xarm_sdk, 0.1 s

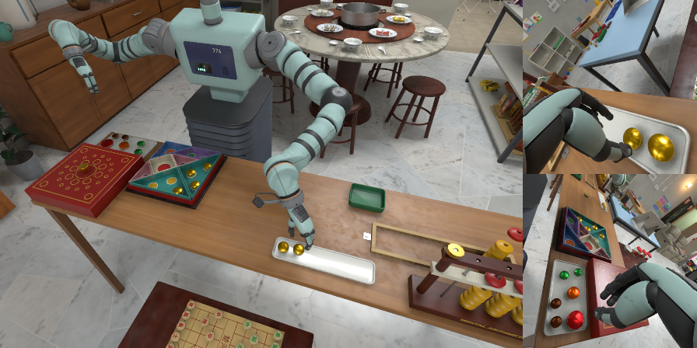R 298 -403 221, -1 0 -100, 63 77 -1, 12, tips 13 27 104, 18 52 105, 3 52 105. L 596 459 61, 0 0 -100, -50 -86 0, 27, tips 13 -12 105, 13 -67 105, 6 -37 62. Base. Camera 1030 500 727, -68 -23 -70, -32 95 -1
right.set_servo_cartesian([298.4, -403.4, 220.9, -179.7, -0.4, 140.8])
right.set_gripper_position(126)
right.move_thumb(12.6, 27.1, 104.2)
right.move_index(17.7, 51.6, 105.4)
right.move_middle(3.1, 51.5, 105.2)
left.set_servo_cartesian([596.1, 459.2, 61.5, 179.8, 0.1, -30.3])
left.set_gripper_position(282)
left.move_thumb(12.7, -12.3, 104.9)
left.move_index(12.7, -66.7, 105.4)
left.move_middle(5.6, -36.6, 62.0)
base.move(0.0, 0.0, 0.0)

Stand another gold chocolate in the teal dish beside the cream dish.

right.set_servo_cartesian([298.5, -403.3, 220.9, -179.7, -0.4, 140.8])
right.set_gripper_position(128)
right.move_thumb(12.6, 27.4, 104.3)
right.move_index(17.7, 51.4, 105.4)
right.move_middle(3.1, 50.9, 105.1)
left.set_servo_cartesian([595.2, 459.2, 57.9, 179.8, 0.1, -30.3])
left.set_gripper_position(280)
left.move_thumb(12.8, -12.0, 104.9)
left.move_index(12.7, -66.4, 105.4)
left.move_middle(5.6, -36.6, 61.9)
